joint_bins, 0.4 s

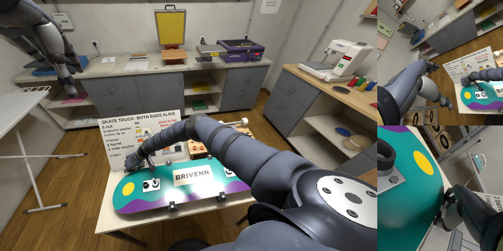R joints 75 0 -134 49 -15 17 85, 592 52 861, 23 1 -97, 5 100 2, 11, tips 17 28 106, 18 65 108, 7 44 64, -10 42 58, -22 41 52. L joints 129 26 -83 101 93 -97 74, 468 49 1446, 0 0 -100, -100 0 0, 96, tips 15 12 123, 21 -106 124, 4 -106 125, -13 -107 122, -28 -104 102. Torso joints 856. Base. Camera 123 -38 1571, 64 -33 -70, -46 -89 0

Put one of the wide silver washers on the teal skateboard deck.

133 130 128 135 123 126 135 0 128 128 128 128 128 128 128 128 128 128 128 128 128 128 128 128 128 128 127 128 128 128 255 128 128 128 128 128 128 128 128 128 128 128 128 128 128 128 127 128 128 128
